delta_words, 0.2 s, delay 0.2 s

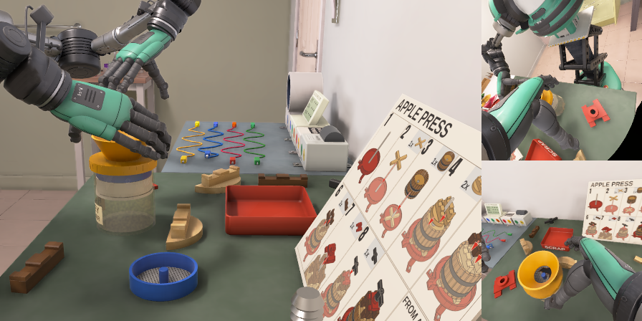R -182 192 755, 4 76 65, 100 0 -5, 96, tips 15 -22 117, 21 116 118, 4 118 119, -13 118 115, -27 112 97. L -202 167 971, 0 100 2, 71 -1 71, 96, tips 15 23 117, 21 -117 117, 4 -118 118, -13 -118 115, -28 -112 97. Base. Camera 355, 1 28 96, 100 -2 0

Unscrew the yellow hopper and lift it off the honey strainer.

R left 13 down 33 near 13 tipaway 13 tipright 1t500498500i500500500m500500500r500500500l499503497 L right 5 up 4 near 72 cw 46 tipleft 1t500500500i500499500m500499501r500500500l499497497 B500500500
